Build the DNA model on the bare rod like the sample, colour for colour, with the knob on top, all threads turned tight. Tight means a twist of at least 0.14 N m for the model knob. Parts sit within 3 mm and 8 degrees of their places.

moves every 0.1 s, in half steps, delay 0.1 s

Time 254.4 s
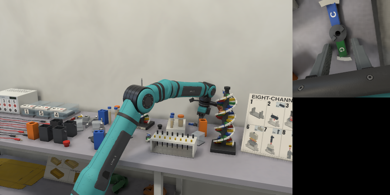C515 R582646636486599506540500592037

R498496499500500500463
hold
hold
hold
hold
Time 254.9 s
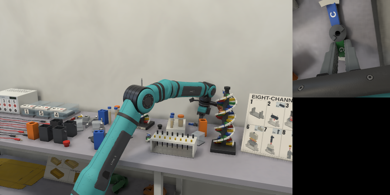C515 R582646636485599506540500592013

hold
R498486499
R496474499
R494452500
R487434503504504499500
R473414507508510500500
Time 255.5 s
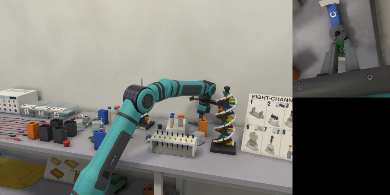C515 R582642636485599506540500592013

R456400509515516500500
R433392511518526501500
R413390507520534501500
R396390503520540503500
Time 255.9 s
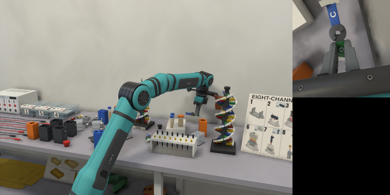C515 R575627637486598514547494588013

R387390498516542502500
R381392495512542503500
R380394490507544504500
R379396488505544505500
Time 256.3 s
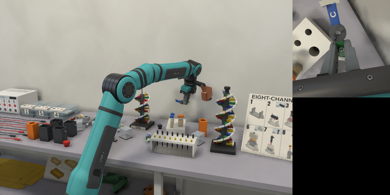C515 R557608638491596527568486572013

R378396485505544505500
R378396485503544505500
R378396483503546505500
R378398483500546506500
